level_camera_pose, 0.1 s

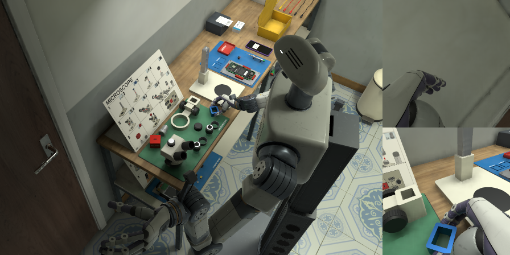R 175 1408 1198, -63 77 -14, -22 0 98, 41, tips 15 19 124, 23 75 125, 6 75 125, -10 41 57, -21 41 53. L -148 761 314, -98 -17 0, -6 35 94, 96, tips 15 12 123, 21 -106 124, 4 -106 125, -13 -107 122, -28 -104 102. Base. Camera 2241, 3 79 61, 100 -4 0
R544852550437577486478500598041t500500500i500500500m500500500r500500500l500500500 L463690329402483500494535594096t500500500i500500500m500500500r500500500l500500500 B500500500

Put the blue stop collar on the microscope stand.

R543842552437577489482500598027t503530491i499483496m500484495r499501499l500501499
